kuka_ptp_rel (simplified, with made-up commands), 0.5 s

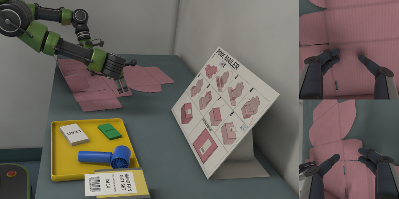R joints 12 20 52 76 -83 51, 625 -147 58, 37 50 -78, 7 -86 -51, 45, tips 0 -31 146, 12 31 147, -12 30 147. L joints -6 8 77 39 -75 78, 548 108 22, 23 2 -97, -10 -99 -4, 45, tips 0 31 146, 12 -30 146, -12 -30 147. Torso joints 738. Base. Camera 294 -1364 584, 32 85 -43, 94 -32 9

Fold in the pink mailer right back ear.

R: PTP_REL {A1 -1.13, A2 3.52, A3 -10.45, A4 1.54, A5 2.59, A6 -6.63}
R: GRIP(44.6)
L: PTP_REL {A1 -0.01, A2 -0.09, A3 0.16, A4 -0.01, A5 -0.03, A6 0.02}
L: GRIP(47.7)
L: SET_thumb({thumb_x 0.0, thumb_y 0.7, thumb_z -1.5})
L: SET_middle({middle_x 0.0, middle_y 0.1, middle_z -1.2})
